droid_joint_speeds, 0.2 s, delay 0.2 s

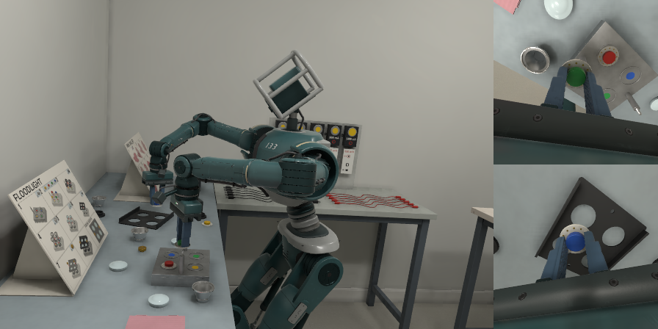R joints 106 50 -117 103 -83 73 -58, 460 -245 90, 0 1 -100, 95 30 0, 24. L joints 108 59 -108 110 -82 83 63, 431 270 143, 1 -1 -100, 23 -97 1, 24. Torso joints 356. Base. Camera 596 1281 574, -30 -93 -20, -95 29 9

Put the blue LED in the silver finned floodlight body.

[0.02, -0.64, 0.04, -0.10, 0.13, -0.08, 0.50, 0.87, 0.26, 0.24, -0.03, 0.56, 0.12, 0.14, 0.32, 0.87, -0.001, 0.000, 0.000, 0.00]
